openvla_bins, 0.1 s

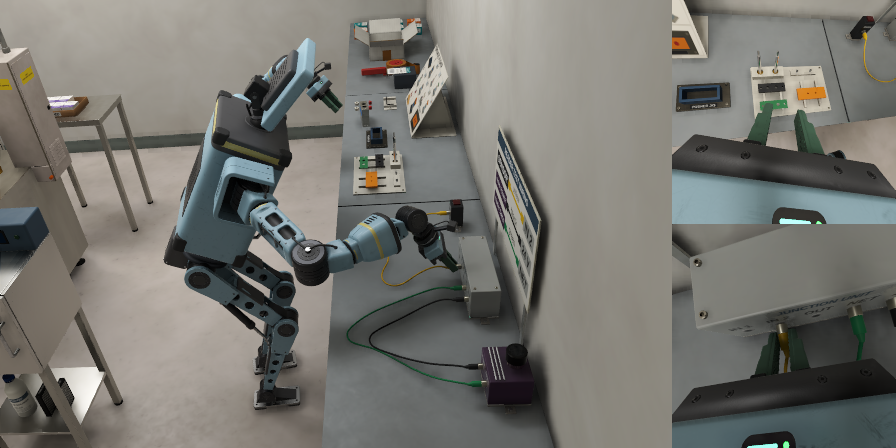R 343 121 1728, 64 64 42, -4 58 -82, 14. L 5 -445 2243, 70 69 19, -34 56 -75, 32. Base. Camera 1163, -9 -82 -57

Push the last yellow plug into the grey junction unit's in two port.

130 128 128 128 128 128 1 128 128 128 128 128 128 74 128 128 128
